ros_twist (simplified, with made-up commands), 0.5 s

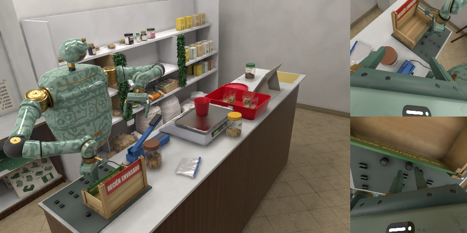R 375 -224 67, 1 -1 -100, 50 -87 1, 28. L 388 90 307, 31 -62 -72, -90 -45 0, 110. Base. Camera 1396 -816 942, -56 70 -44, 79 61 -5

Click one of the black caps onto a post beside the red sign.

right_twist: {linear: {x: 0.000, y: -0.003, z: -0.026}, angular: {x: 0.00, y: 0.00, z: 0.00}}
right_gripper: {position: 0.035}
left_twist: {linear: {x: 0.000, y: 0.000, z: 0.000}, angular: {x: 0.00, y: 0.00, z: 0.00}}
left_gripper: {position: 0.110}
cmd_vel: {linear: {x: 0.000, y: 0.000}, angular: {z: 0.000}}
